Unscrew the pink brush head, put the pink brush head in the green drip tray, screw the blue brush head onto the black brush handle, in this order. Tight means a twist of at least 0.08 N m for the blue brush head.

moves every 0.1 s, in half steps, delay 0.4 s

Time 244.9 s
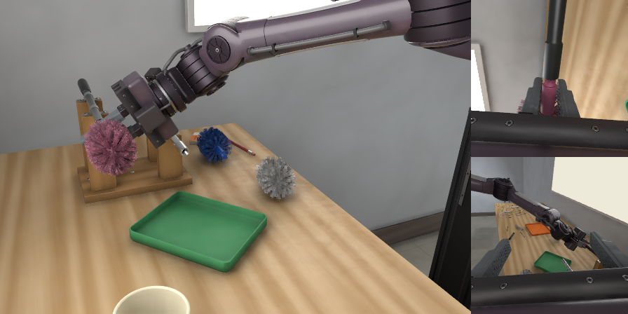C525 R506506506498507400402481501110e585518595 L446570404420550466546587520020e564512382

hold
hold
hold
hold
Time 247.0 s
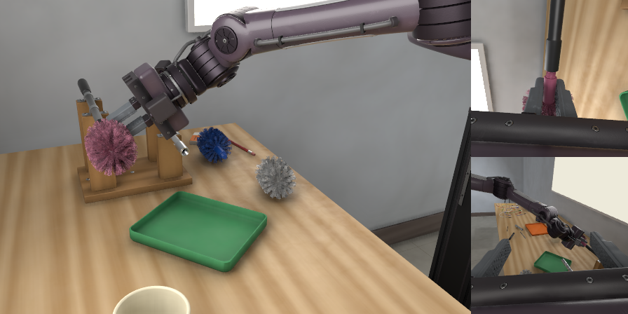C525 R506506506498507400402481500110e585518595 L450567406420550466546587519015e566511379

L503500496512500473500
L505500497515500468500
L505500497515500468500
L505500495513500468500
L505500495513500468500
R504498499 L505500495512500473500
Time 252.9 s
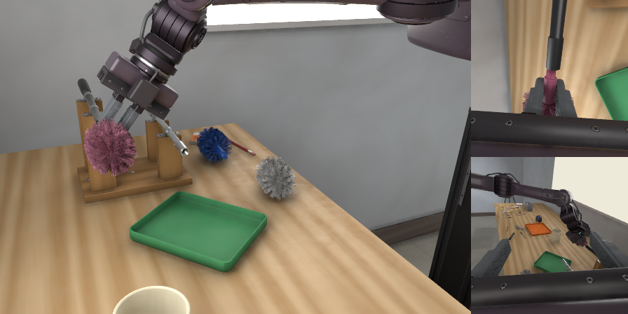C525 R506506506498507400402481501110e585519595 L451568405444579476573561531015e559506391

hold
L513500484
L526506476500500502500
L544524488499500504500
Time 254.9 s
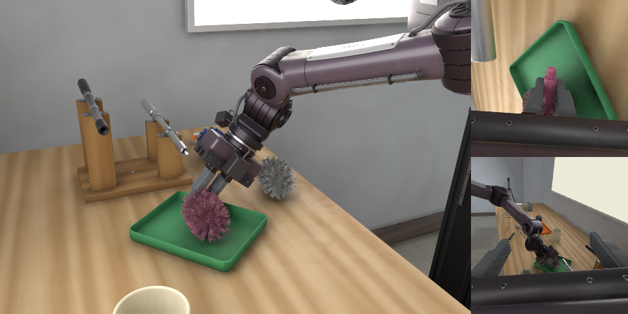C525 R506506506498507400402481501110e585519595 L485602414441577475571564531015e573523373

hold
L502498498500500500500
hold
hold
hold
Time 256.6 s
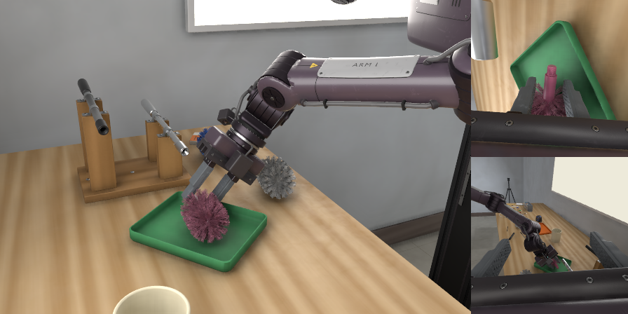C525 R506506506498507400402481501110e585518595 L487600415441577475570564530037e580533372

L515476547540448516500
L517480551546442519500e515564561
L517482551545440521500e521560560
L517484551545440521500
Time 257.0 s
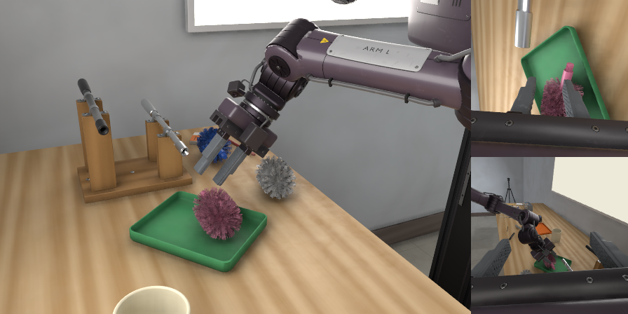C525 R506506506498507400402481500110e585518595 L492588419440576475565564542037e581536374

L517486551546440519500
L517490551546442519500
L515494551545442521500
L515496551545442521500
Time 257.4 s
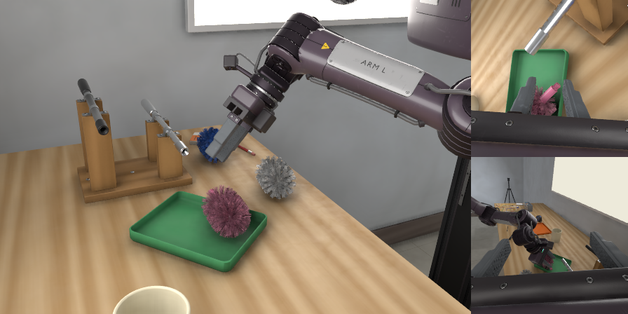C525 R506506506498507400402481500110e585518595 L494584430441577475529549582037e585550386

L517496551545442521500
L517498551546440519500
L515498551546440519500
L515502551545442521500
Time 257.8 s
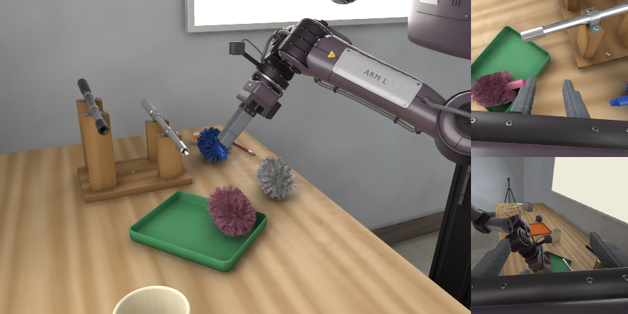C525 R506506506498507400402481500110e585518595 L498582442441577476481516597037e588556394

L517504549547442521500
L517508549548442519500
L515510551546442519500
L515512551546442519500
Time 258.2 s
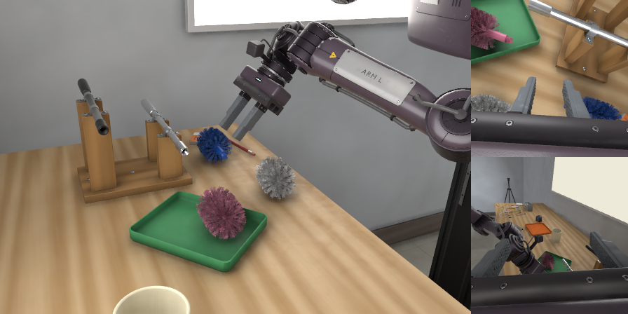C525 R506506506498507400402481501110e585518595 L500582452441577475444483581037e586556398

L517514549546442519500
L514514544542448516500
L509516536536456513500
L499518520525470510500
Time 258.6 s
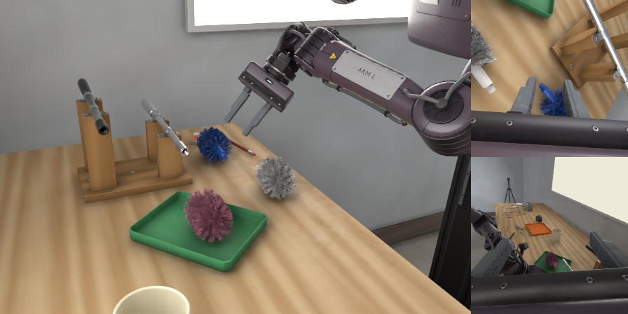C525 R506506506498507400402481501110e585518595 L504583464440577476421450536037e583554402

L489522504511488506500
L489518494
L497508495500500500500
hold
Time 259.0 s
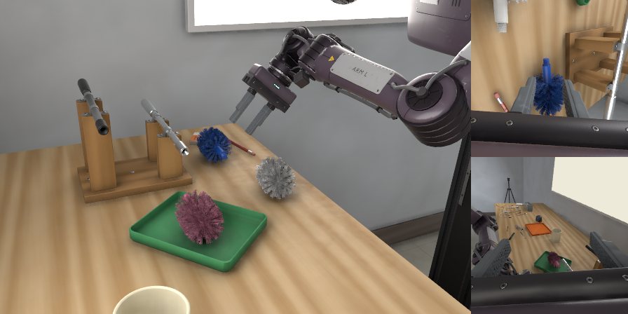C525 R506506506498507400402481501110e585518595 L506587475441577476426436479037e580553408

hold
L502498498
hold
hold
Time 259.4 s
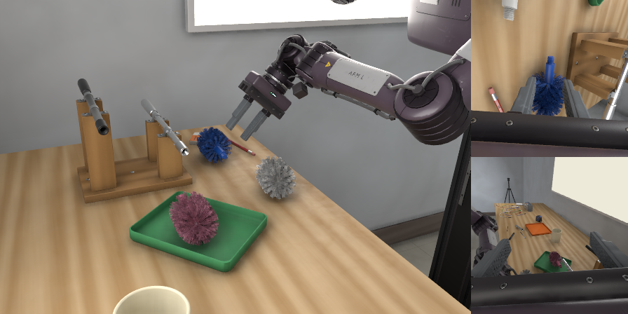C525 R506506506498507400402481501110e585518595 L504591476440576476429436471037e580553409

L495508495
L483520493
L475528492500502500500
L473532490
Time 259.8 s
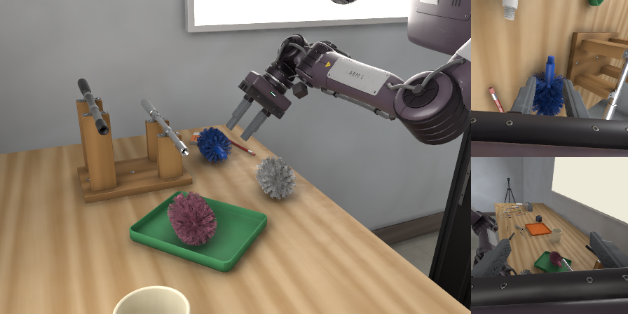C525 R506506506498507400402481501110e585518595 L504591476440577476429436471037e580553409

L477530491
L481524491500500500500
L483522491
L485520492
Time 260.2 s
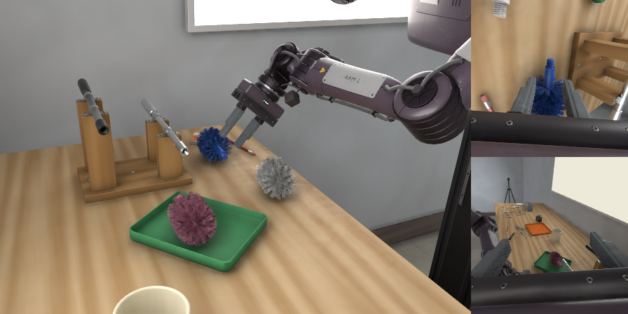C525 R506506506498507400402481501110e585518595 L499596475440577476429436472037e580553410

L491512495
hold
hold
L502498498500500500492
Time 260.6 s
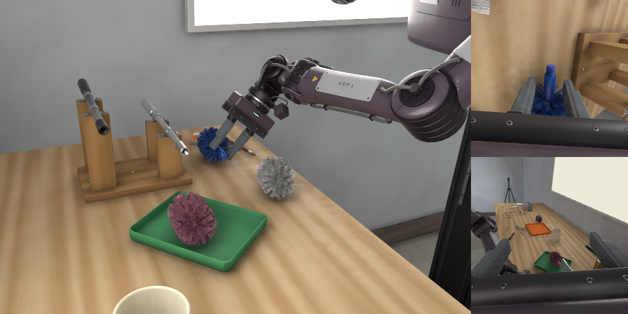C525 R506506506498507400402481501110e585518595 L495603473440577476429436472037e580553412

hold
L502498498
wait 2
L502498498500500500492
hold
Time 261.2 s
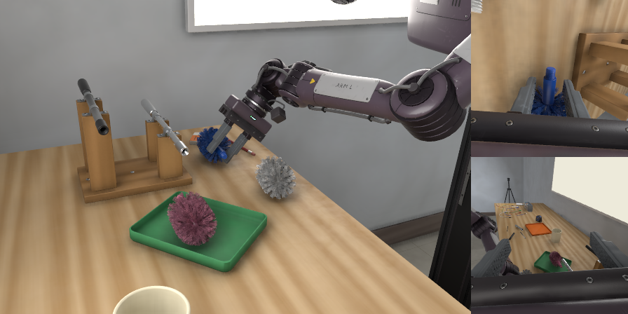C525 R506506506498507400402481501110e585518595 L493604473440577476428436472037e579553412

L502498498500500502492
hold
L502498498500500500493
hold
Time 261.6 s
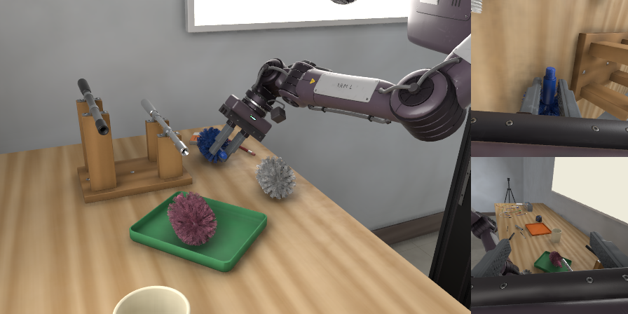C525 R506506506498507400402481501110e585518595 L493604473440577476428436472022e579553412

hold
hold
hold
L502478498
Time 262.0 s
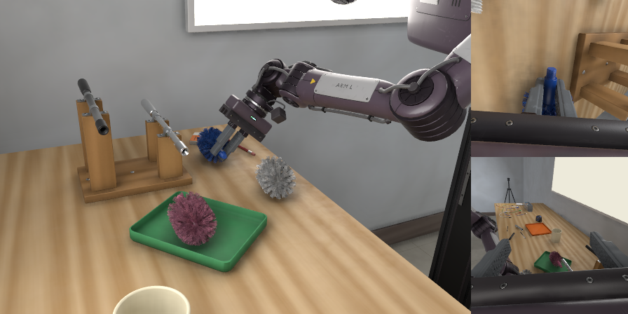C525 R506506506498507400402481501110e585518595 L493604473440576476429436472015e579553412

L502454498502500500500
L501438490506492503500
L501430478512482504500
L500426460525466508500
L498426443539450512500
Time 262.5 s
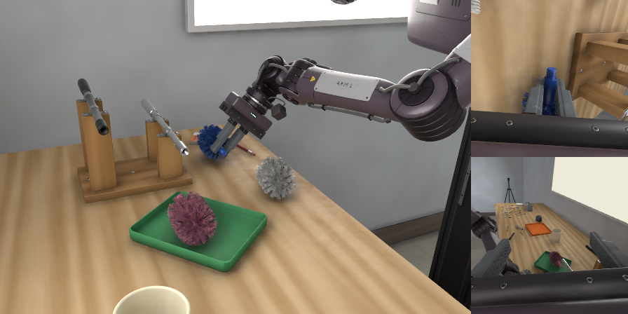C525 R506506506498507400402481501110e585518595 L494602473440577476429436472015e579553412

L496426433545440513500
L496428431545438513500
L492434432545438513500
L488440433542438514500
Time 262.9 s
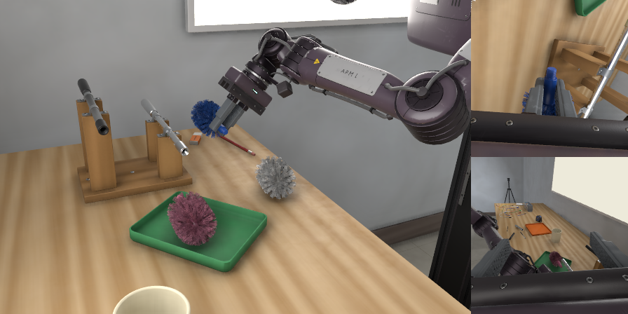C525 R506506506498507400402481500110e585518595 L493585466441578477439439449015e580553408

L483450435542436514500
L477458434542436514500
L473468435541436512500
L471474435541436512500
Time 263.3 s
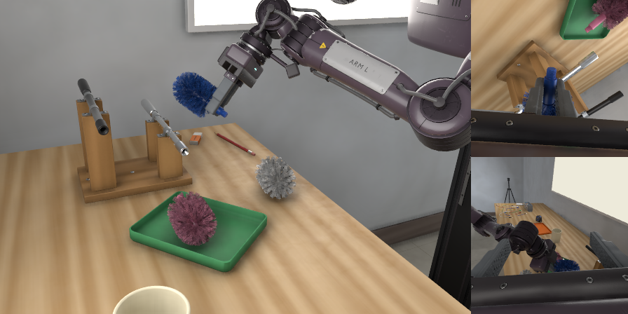C525 R506506506498507400402481501110e585518595 L491570451445580478479461411015e582554404

L471478435540436514500
L469480437540436514500
L465486436541436512500
L463494438539436512500
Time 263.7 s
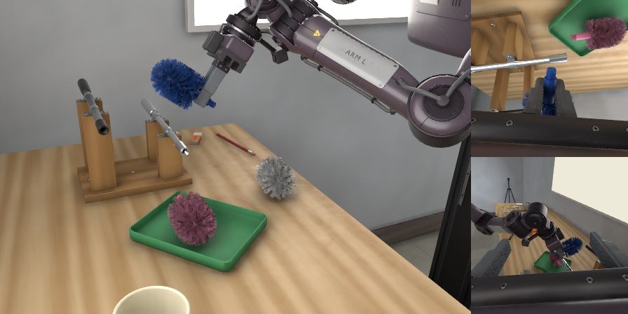C525 R506506506498507400402481501110e585518595 L485562437448583477529492405015e580552402

L457504437538434514500
L453512438538434514500
L448520440537434512500e471474542
L446526439535434511500
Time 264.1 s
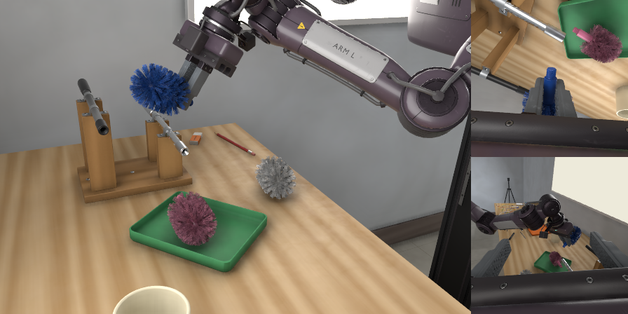C525 R506506506498507400402481501110e585518595 L477558423452585479571524433015e577550405

R504498499 L448528444533438511500
L452528453529444510500
L462522470523456509500
L471512490515472506500
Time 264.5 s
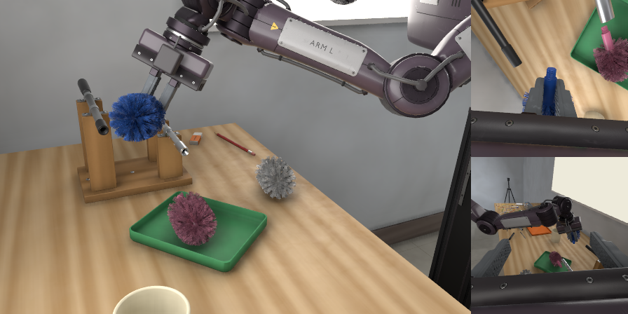C525 R506506506498507400402481501110e585519595 L465562409455587480589543487015e572545412

L480502509508488503500
L489498521502496502500
L498498516
L501496504
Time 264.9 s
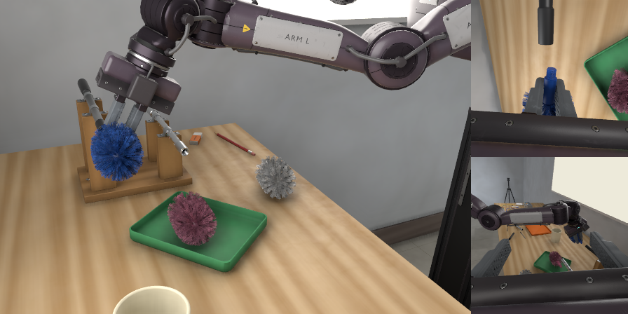C525 R506506506498507400402481501110e585519595 L456568400457588481584547528015e564535419

hold
hold
hold
L504498499
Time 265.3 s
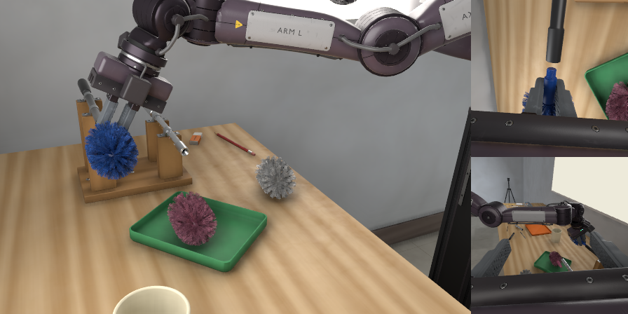C525 R506506506498507400402481501110e585519595 L452569404457588481581547535015e562530422

hold
L506498499
hold
L505498497
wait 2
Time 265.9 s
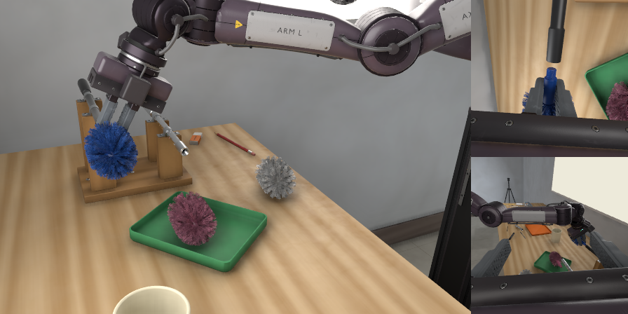C525 R506506506498507400402481501110e585519595 L452569404457588482581547535015e562530422

L504498503
L501498508
L499496508
L501496506
L503498505
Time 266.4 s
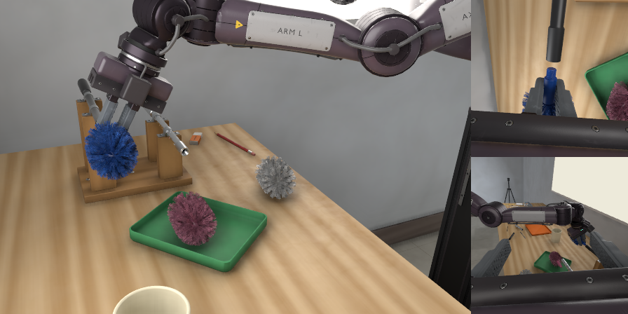C525 R506506506498507400402481501110e585519595 L452569404457588482581547535015e562530422

L503500505
L501498504
hold
L502498500
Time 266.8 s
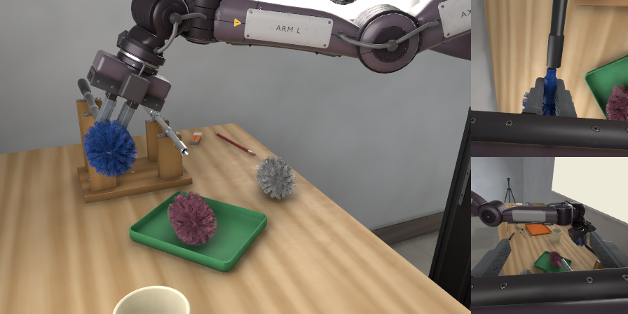C525 R506506506498507400402481501110e585519595 L451569405457588482581547535015e562529422

L500498500497500504500
L500496500492500515500
L498496498488500529500e535562507
L498494498485500534500e545574497
